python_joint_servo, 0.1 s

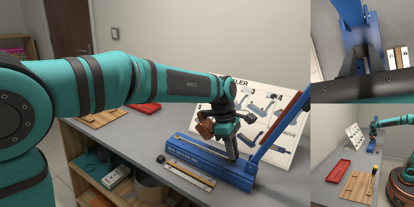R joints 28 -2 108 -23 71 -95, 539 -351 97, -11 -36 -93, -96 29 0, 25. Base. Camera -42 -281 518, 85 32 -42, 36 -93 2
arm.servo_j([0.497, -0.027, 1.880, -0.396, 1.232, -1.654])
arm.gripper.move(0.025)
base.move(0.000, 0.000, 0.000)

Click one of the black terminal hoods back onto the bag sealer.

arm.servo_j([0.496, -0.024, 1.892, -0.398, 1.218, -1.647])
arm.gripper.move(0.000)
